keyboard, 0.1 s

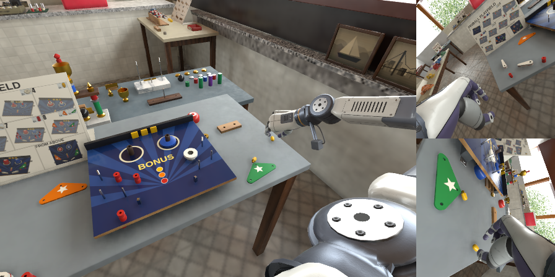R 251 490 600, 9 87 49, -98 0 18, 13, tips 15 27 124, 15 66 125, 6 44 74, -10 40 66, -21 39 59. L -546 328 -110, 0 100 0, 55 0 -84, 15, tips 16 -26 124, 15 -68 126, 6 -44 74, -10 -40 66, -21 -39 60. Base. Head -39 40. Camera 1335, 0 65 76, 100 0 0

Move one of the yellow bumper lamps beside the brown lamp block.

R> d1 f8 w5 x1
